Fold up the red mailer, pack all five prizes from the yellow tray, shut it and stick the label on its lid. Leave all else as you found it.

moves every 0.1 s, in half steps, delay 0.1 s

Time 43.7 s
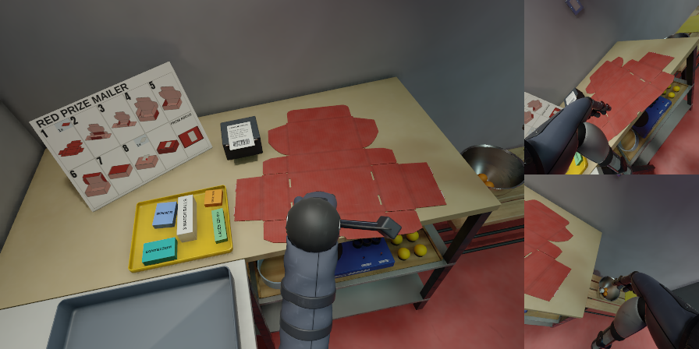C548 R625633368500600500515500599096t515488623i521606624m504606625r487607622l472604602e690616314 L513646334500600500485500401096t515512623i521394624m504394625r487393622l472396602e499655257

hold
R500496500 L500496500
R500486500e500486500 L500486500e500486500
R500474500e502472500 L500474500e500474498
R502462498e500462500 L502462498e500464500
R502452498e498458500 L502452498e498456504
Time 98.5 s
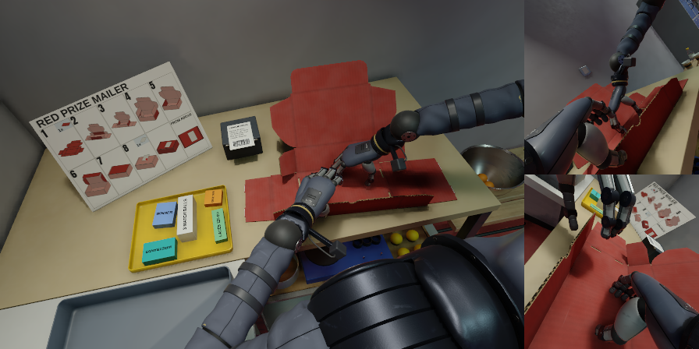C548 R542685397500600501402500521061t518508624i521584625m504582625r487584622l472586609e638607378 L522665370531580551457560432062t515492625i521415626m504414625r487414622l473412610e455636263

L483480515481510514500t500498500m500501500r500502500l500502500e466462541
Rt498508500i500499501 L465458527461520529500i500501500m500502500l500501500e444432587
Rt498509500i500498501 L454458548461530537500t500496500i500504500m500504500r500504500l500503500e460440609
Rm501499500 L452472566469542537500e489462620
Ri500498500 L457486577483554531500t500492500e510478617
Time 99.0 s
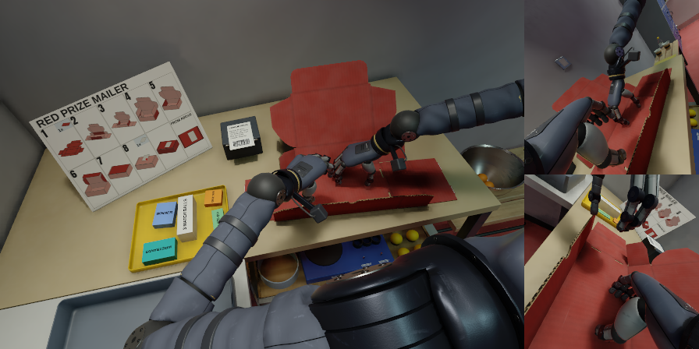C548 R542685397499600501402499521060t518508624i521584625m504583625r487584622l472586609e638607378 L513658378516596522431527433056t515489625i521418626m504418625r487417622l473416610e447625285

L461502583498562524500t500499500e525490607
L462512585506566521500
L462514585510566519500
Rt498507500i500499501m500501501 L459516583510566519500
L457516579508562519500
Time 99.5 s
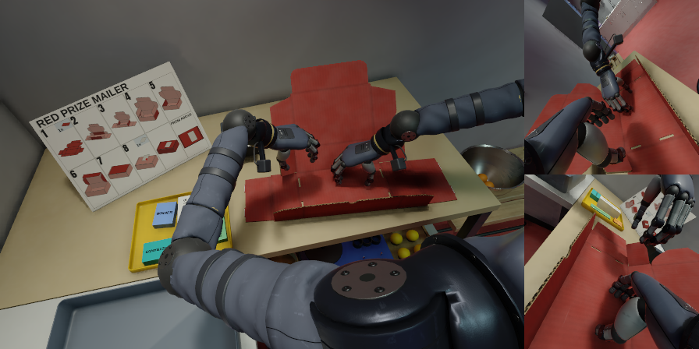C548 R542685397500600500402500521060t517508624i521584625m504582625r487584622l472586609e638607378 L502659399509598519401511488054t515488625i521419626m504418625r487418622l473416610e458621315

Ri500499500 L471510552505538512500
L488506521501512506500
Rt498506500
hold
Rt498505500 L497506506
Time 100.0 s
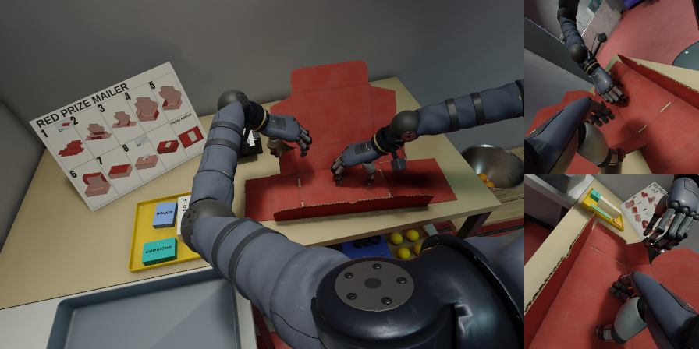C548 R542685397500600501402500521060t517508624i521584625m504581625r487584622l472586609e638607378 L499660405506598521400505505054t515488625i521419626m504418625r487418622l473416610e463617324

Ri500500501 L499506506500500500500
Rt498504500 L495512514500502500500t500503500i500497500m500497500r500497500l500497500
Ri500501500 L487526531
Rm500502500 L484542541500504500500t500504500i500496500m500496500r500496500l500497500
L487552535
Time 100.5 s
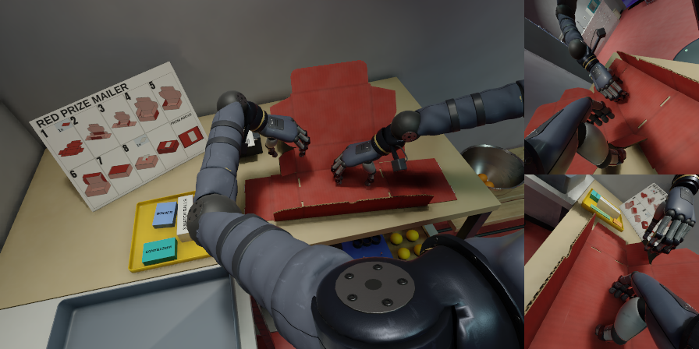C548 R542685397499600501402499521060t517508624i521584625m504581625r487584622l472586609e638607378 L497665410507598521400505507060t515490625i521416626m504415625r487415622l472412610e468617328

L492556521t500499500i500501500m500501500r500501500l500499499
L499554508l500500499
L504540500t500495500i500503500m500505500r500505500l500505500
L508514495i500504500m500505500r500505500l500506499
L513496491t500489500i500511500m500511500r500511500l499505499
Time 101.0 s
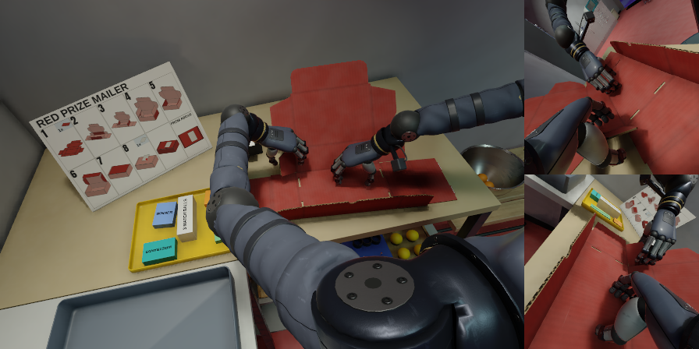C548 R542685397499600500402499520060t518508624i521584625m504582625r487584622l472586609e638607378 L497675411507598521400505508054t515488625i521418626m504419625r487419622l473418611e472620330

L513490491t500497500i500501500m500501500r500505500
L511490491i500502500m500502500r500502500l499496499
L513490491t500494500i500507500m500505500r500505500l500504499
L513492491t500489500i500513500m500512500r500512500l500510500
L513492491t500488500i500514500m500512500r500513500l500511500
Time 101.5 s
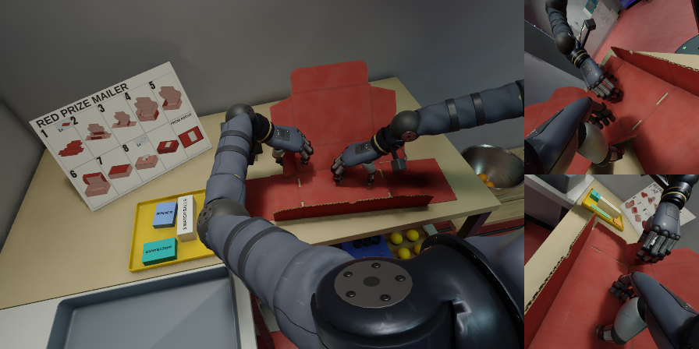C548 R542685397499600500402499520060t517508624i521584625m504582625r487584622l472586609e638607378 L501671407506598521400505508035t515479625i521429626m504428625r487429622l472425609e468621325

L511494493t500495500i500508500m500505500r500506500l500505500
L504498498t501500500i500508500m500505500r500506500l500505500
Lt500502500i500507500m500505500r500506500l500505500
Li500508500m500505500l500505500
Li500508499m500506500r500506499l500506500
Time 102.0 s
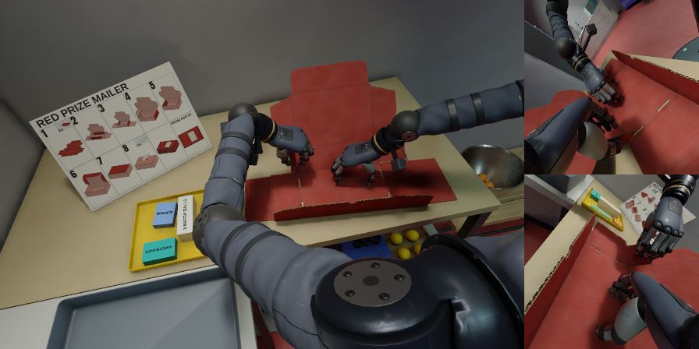C548 R542685397499600500402499520060t517508624i521584625m504582624r487584622l472586609e638607378 L503670405507598521400505508020t515475625i521442626m504439625r487441622l472434609e467622324

Li500507499m500505500r500506500l500506500
Lm500506500r500506500l500506500
Lm500506500r500505500l501506500
Lm500506500l501506500
Lt501492499i500502499m500501499l500506500
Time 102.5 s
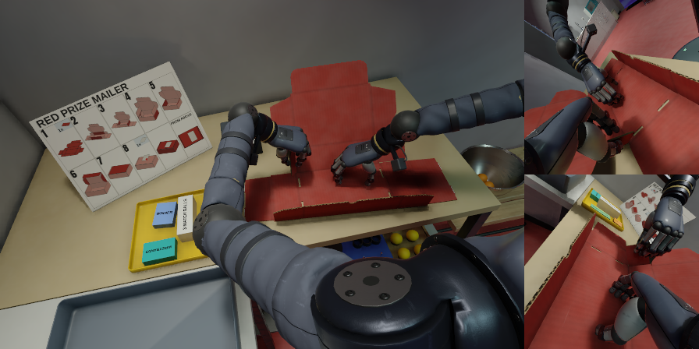C548 R542685397499600500402499520060t517508624i521584625m504582624r487584622l472586609e638607378 L503670405507598521400505508012t515476625i521449625m504447626r487449622l473444610e467622324

Lt501487498i500504499m500501499
Lt501483496i499507498m500501498r500504500l500506500
Lt501487496i499506498
Lt501489497i499508497m501503499
L502506498498498500500r501503499e491496493
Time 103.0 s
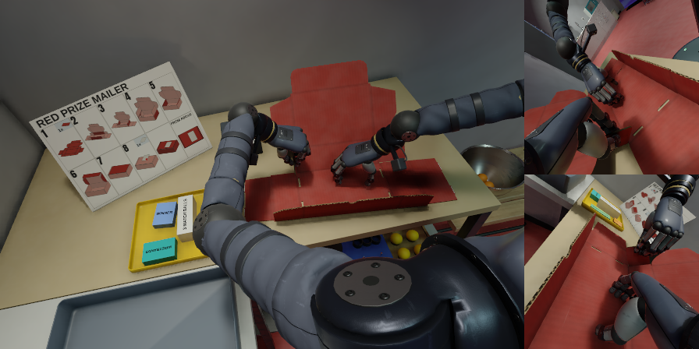C548 R542685397499600500402499520060t517508624i521584625m504582624r487584622l472586609e638607378 L503670405507598521400505508000t515466623i521452625m504449624r487452622l472451610e467622324

L511512485498490500500
L520518478500480500500t501489497i499508497m500502500
L526520480500468500500r500501499
L529520489498456500500
L530522497498446500500
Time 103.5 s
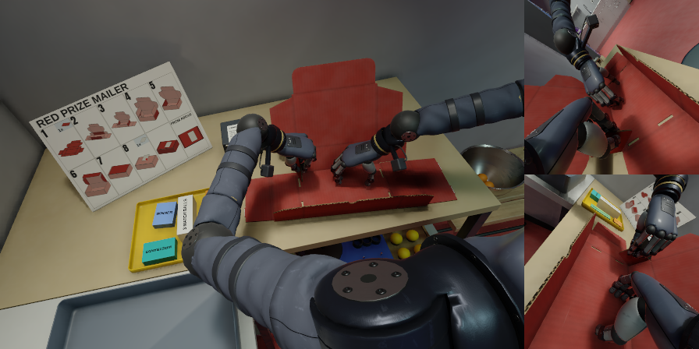C548 R542685397499600500402499520060t517508624i521584625m504582624r487584622l472586609e638607378 L508673400501598522402505483000t515466624i520452625m504452624r487453621l472451610e462626315

L532524501500440500500
L534524503500438498500
L528524504500448498500
L516530505500470498500
L505536507
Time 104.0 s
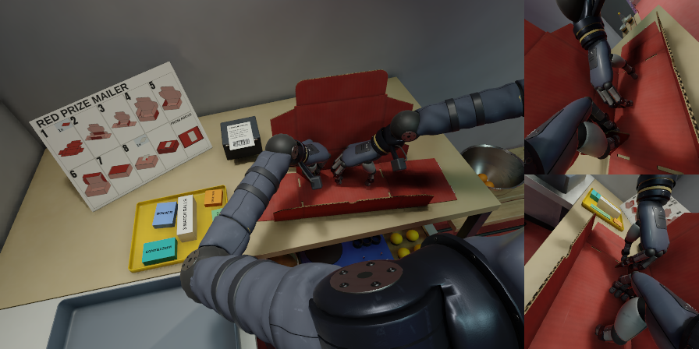C548 R542685397499600500402499520060t517508624i521584625m504582624r487584622l472586609e638607378 L515678400491598520420505440000t514466624i520452625m504452624r487453621l472451610e462632308

L497542508498498500500
L493548507
L493550509
L493544509t503489497l497499500
L493532507t502489497l498499500
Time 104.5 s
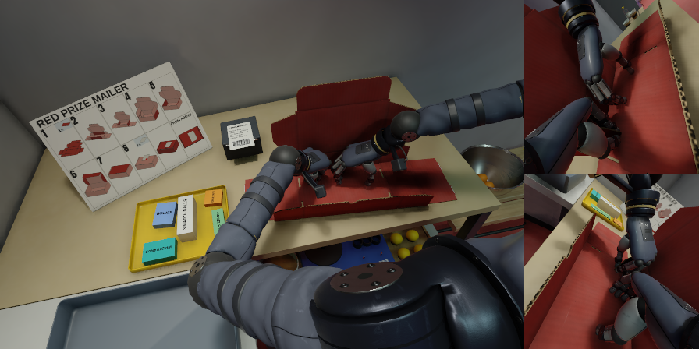C548 R542685397500600501402499521060t517509624i520585625m504583625r487584622l472586609e638607378 L515685400492597521421506439000t515466624i520452625m504452624r487453621l474452609e464634308

R510522501498508500500t498507501i501498501m500498501r500495500l500495500
R520494504498530502500t499511500i501495500m500497500 L493532507496500500500
R530464507500546504500t500514499i500492500m500494500l500496500
R530436507503552506500t501512499i500493500m500495500r500497500l500497500
R532430497503550506500t500507499i500495500m500495500r500495500l500496500
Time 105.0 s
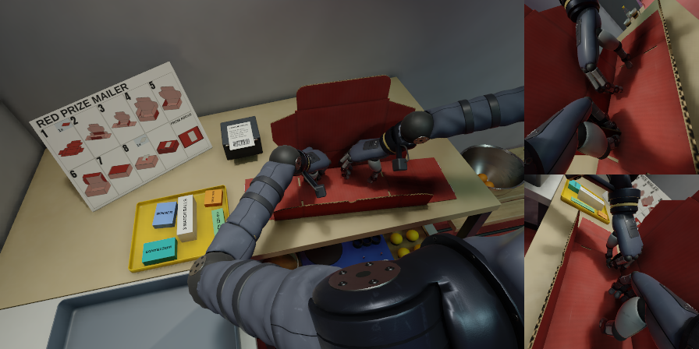C548 R548677396498600502413497549041t515523623i521578625m504579625r487578622l472580610e647609376 L515685401491597521421506439000t514465623i520452625m504452624r487453621l475452609e464634307

R541430488502546504500t500500501i500495500m500496500r500494500
R552434478500540502500t499499501i500495500m500495500r500494499l500496500
R559440471500532500500i500495500m500496500l500496500
R550456474500522498500i500496500m500496500l500496500e539478489
R525480488498510498500t500503500i500499500m500499500r500499500
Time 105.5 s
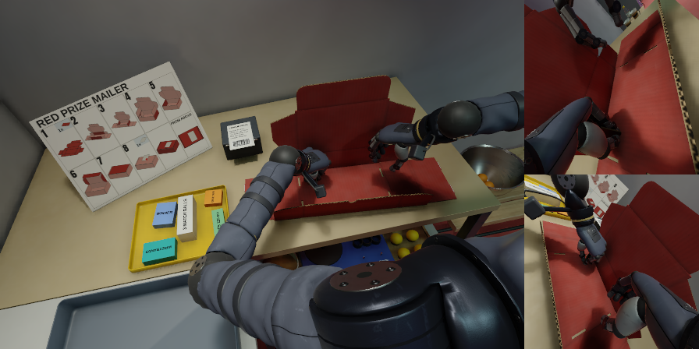C548 R561659389496600505435493575033t515524624i521571625m504572625r487571621l472574610e660607371 L515685401491597521421506439000t514465623i520452625m504452624r487453621l475452609e464634308

Rt500499500i500499500m500498500
Rt500503499i500498500m500499500
Rt500499500i500499500
hold
hold
R497506508
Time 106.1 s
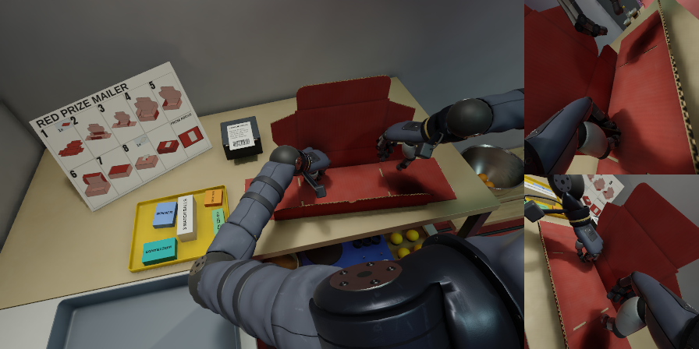C548 R562659389496600504435494576031t515525624i521570625m504570625r487571621l472573610e661606371 L515685401491597521421506439000t514465623i520452625m504452624r487453621l475452609e464634308

Rt500499500
hold
hold
R528506474509508507500t500497500i500503500m500502500r500502500l500502500
R557510443517514514500t500495500i500505500m500504500r500505500l500504500
R571516428521516516500m500504500l500504500
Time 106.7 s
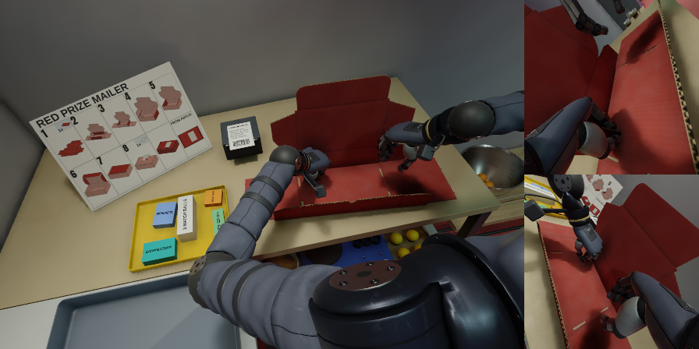C548 R564659386495600507437491577032t515523624i521570625m504571625r487571621l472573610e664607369 L515685401492597521421507439000t514465623i520452625m504452624r487453621l475452609e464634307

R568524432519516514500i500503500m500503500l500503500e566530436
R544546460511512509500e540528451
R519572492506506505500e515528469
R505586510
R498580520498498500500
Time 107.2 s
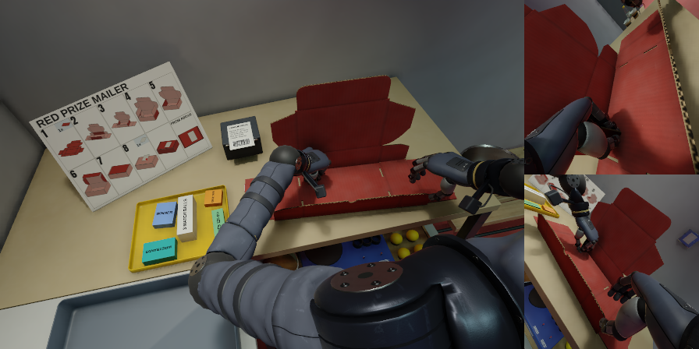C548 R578671373486596523448473581041t515519624i521575625m504575625r487576621l472577610e677617354 L515685401492597521421507439000t514465623i520452625m504452624r487453621l474452609e464634308

R496546542498492498500
R493512562496486496500
R480498569497478494500
R464496565497472492500e474464544
R449494554497468492500
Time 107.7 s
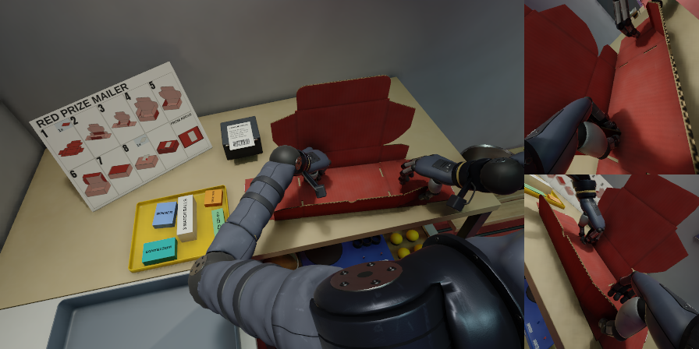C548 R575679385487597519437477574043t515518624i521575625m504575625r487576621l472577610e674613360 L515685401491597521421506439000t514465623i520452625m504452624r487453621l474452609e464634308

R438492541497468490500
R430494522497468490500
R425494507497468492500t500502500
R425498487499468490500
R432504474499468490500e432476538
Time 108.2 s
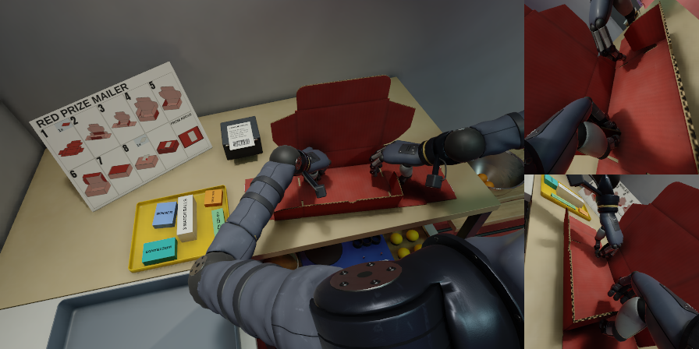C548 R558676391491599514415485551043t514517624i521575625m504575625r487576621l472577610e657606373 L515685401491597521421506439000t514465623i520452625m504452624r487453621l474452609e464634308

R450508472499474494500t501503500
R468508477500482496500
R478510478500486496500
R483504484498488496500
R505480507t501501500
